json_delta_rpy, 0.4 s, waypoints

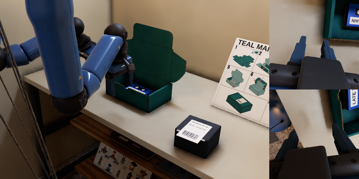R 427 -45 125, 16 7 -98, 99 0 16, 78. L 476 172 118, 43 0 -90, 0 -100 0, 36. Base. Camera -281 -877 680, 61 65 -46, 74 -68 2

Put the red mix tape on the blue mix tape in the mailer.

{"right": {"position": {"x": 3.2, "y": -1.6, "z": -1.8}, "rotation": {"roll": 0.1, "pitch": 0.3, "yaw": 0.0}}, "left": {"position": {"x": 3.3, "y": -1.7, "z": -1.5}, "rotation": {"roll": 0.1, "pitch": 0.3, "yaw": 0.0}}, "base": {"forward": 2.9, "left": -1.6, "turn_left": 0.0}}
